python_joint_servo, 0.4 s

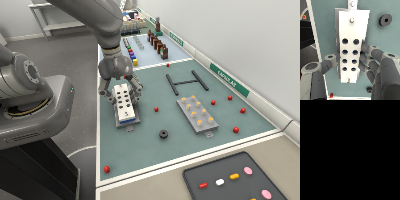R joints 92 29 100 143 -54 58 23, 363 -6 45, 0 0 -100, 100 -3 0, 52, tips 0 -39 176, 30 37 178, 0 36 178, -30 37 178. Torso joints 665. Base. Camera 361 -472 407, 18 74 -65, 96 -28 -6
arm.servo_j([1.599, 0.499, 1.753, 2.497, -0.941, 1.010, 0.410])
arm.gripper.move(0.052)
arm.move_thumb(0.000, -0.039, 0.176)
arm.move_index(0.030, 0.037, 0.178)
arm.move_middle(0.000, 0.036, 0.178)
arm.move_ring(-0.030, 0.037, 0.178)
torso.move(0.665)
base.move(0.000, 0.000, 0.000)

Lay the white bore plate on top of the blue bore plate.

arm.servo_j([1.622, 0.505, 1.783, 2.490, -0.937, 1.035, 0.395])
arm.gripper.move(0.064)
arm.move_thumb(0.000, -0.046, 0.176)
arm.move_index(0.030, 0.044, 0.178)
arm.move_middle(0.000, 0.044, 0.178)
arm.move_ring(-0.030, 0.044, 0.178)
